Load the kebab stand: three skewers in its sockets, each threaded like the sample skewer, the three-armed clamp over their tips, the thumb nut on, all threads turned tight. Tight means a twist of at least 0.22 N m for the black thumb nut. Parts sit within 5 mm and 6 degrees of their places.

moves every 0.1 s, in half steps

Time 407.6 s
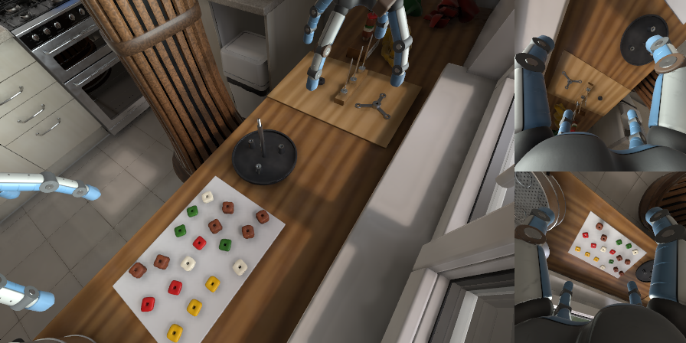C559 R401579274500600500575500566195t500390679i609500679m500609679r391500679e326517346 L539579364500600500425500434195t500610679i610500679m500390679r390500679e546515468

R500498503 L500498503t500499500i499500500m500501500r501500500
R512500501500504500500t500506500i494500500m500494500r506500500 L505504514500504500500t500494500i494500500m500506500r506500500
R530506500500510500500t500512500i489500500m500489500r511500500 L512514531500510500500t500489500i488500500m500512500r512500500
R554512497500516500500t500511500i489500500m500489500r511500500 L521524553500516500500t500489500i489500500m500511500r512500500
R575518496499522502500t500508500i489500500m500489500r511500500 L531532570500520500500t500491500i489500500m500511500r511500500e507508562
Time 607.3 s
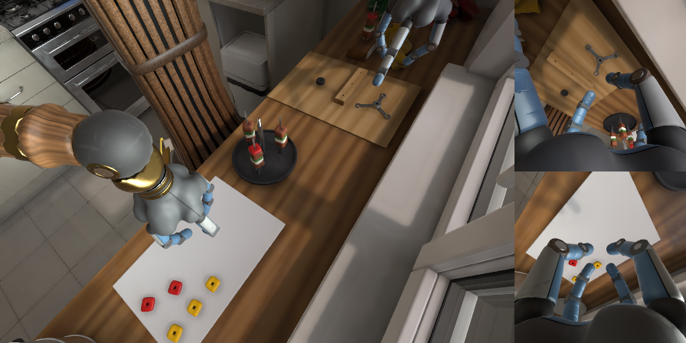C559 R450624291500600500585500447042t500469679i530500679m500531679r470500679e351521311 L586610402500600500579500439036t500528679i646500657m500472679r354500657e576502499

R441524417500480500500e486498502
R441524417498480499500e492498501
R441526417497478500500
R447534427497478500500
R458544439498478499500
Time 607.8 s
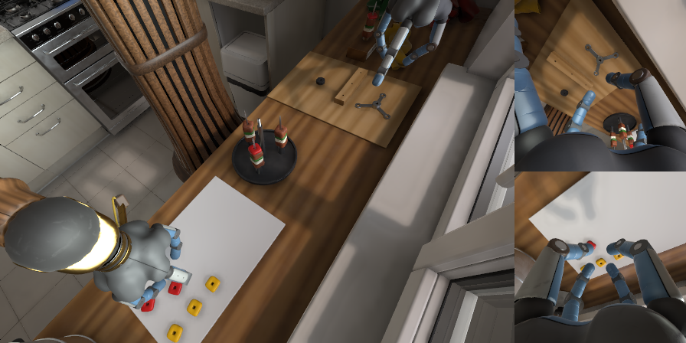C559 R434632268500600501594500466042t500469679i530500679m500531679r470500679e348522312 L586610402500600500579500439036t500528679i646500657m500472679r354500657e576502499

R473552463500482500500
R487552483497486500500e528524503
R497538498497492500500
R499524504
R499510504497500500500
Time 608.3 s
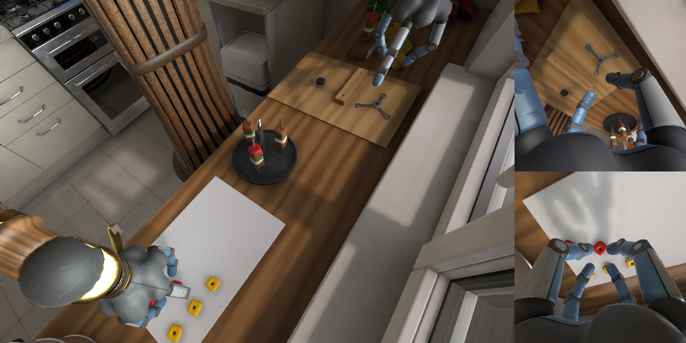C559 R430644262500600501597500477042t500469679i530500679m500531679r470500679e351527313 L586610402500600500579500439036t500528679i646500657m500472679r354500657e576501499

hold
hold
hold
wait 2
R500498503
R502498504
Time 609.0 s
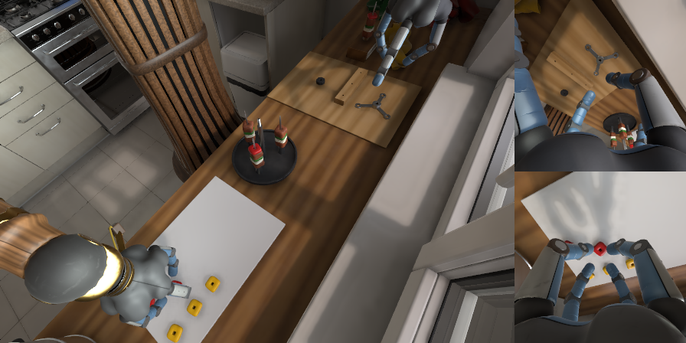C559 R431644262500600500597500477042t500469679i530500679m500531679r470500679e351527314 L586610402500600500579500439036t500528679i646500657m500472679r354500657e576501499

hold
hold
hold
R499512502
R499526502500502500500
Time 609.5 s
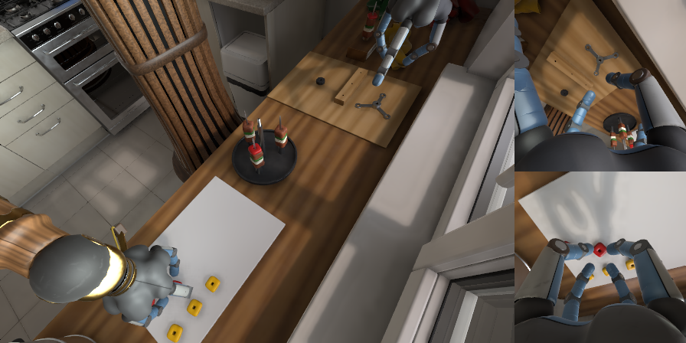C559 R431646263500600500597500476042t500469679i530500679m500531679r470500679e352528314 L586610402500600500579500439036t500528679i646500657m500472679r354500657e576501499

R499532502500504500500
R499532502
R499526502
R500518503
R499508502
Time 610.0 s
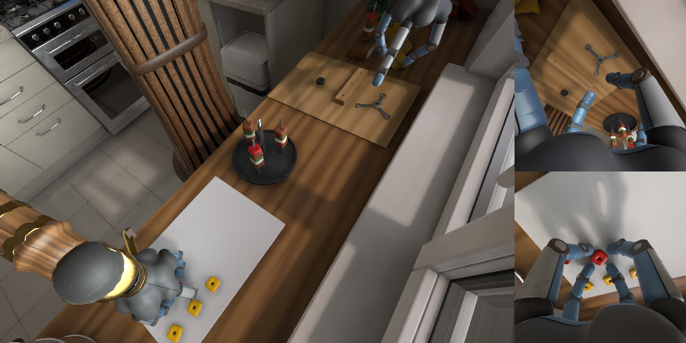C559 R431654262500600500597500475041t500470679i530500679m500530679r470500679e355533315 L586610402500600500579500439036t500528679i646500657m500472679r354500657e576501499

hold
Rr499500500
Rt500499500
Rt500502500i498500500m500498500r502500500
Rt500505500i495500500m500495500r504500500
hold
Rt500505500i495500500m500495500r505500500
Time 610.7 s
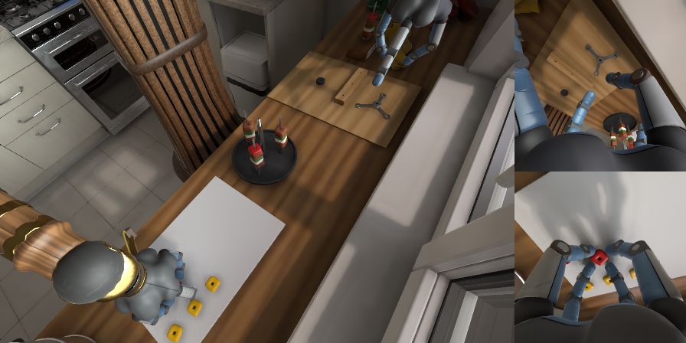C559 R431654262500600500597500475033t500474679i527500679m500527679r473500679e355533315 L586610402500600500579500439036t500528679i646500657m500472679r354500657e576502499

Ri496500500m500496500r505500500
Rt500502499i496500498m500496498r504500498
Rt500505497i493500496m500492496r507500496
Rt500507496i490500494m500489494r510500494
R500496503i491501496m500491496e511496495
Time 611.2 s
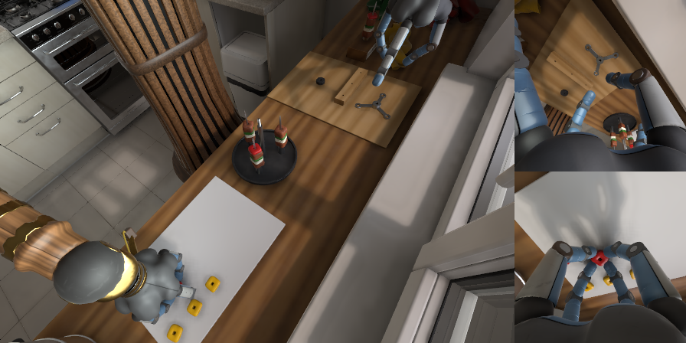C559 R431654262500600500597500475027t500477678i523499677m500523678r476500678e355533315 L586610402500600500579500439036t500528679i646500657m500472679r354500657e576502499

R502478504r509500496e503488492
R504458508500502500500m499491496e494478491
R514452525500504500500e494478491
R531454542500504500500e501482491
R545454560500506500500e506486492
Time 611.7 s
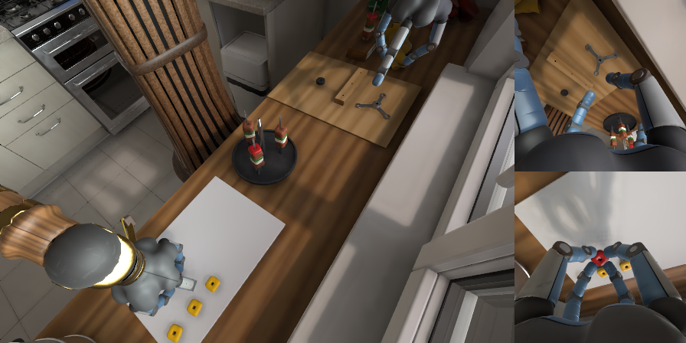C559 R435644267500600499596500473026t500477678i522500678m500523678r476500678e352528313 L586610402500600500579500439036t500528679i646500657m500472679r354500657e576501499

R552452571501508498500e511486491
R556452573503506500500
R557454574502506501500
R559454575502506501500e530492490
R557452574500506500500e533490489
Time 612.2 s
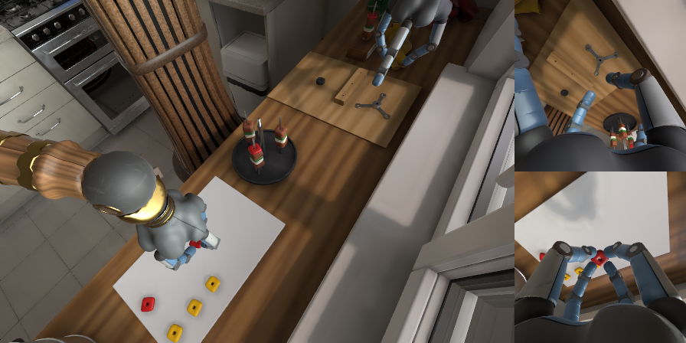C559 R450632287500600500594500466026t500477678i522500678m500523678r476500678e355524311 L586610402500600500579500439036t500528679i646500657m500472679r354500657e576502499

R554452575501506498500e534490490
R554454575503506500500e541492491
R556454573502508501500e548498493
R557452574500508500500e550496492
R556454576501506498500e555494493
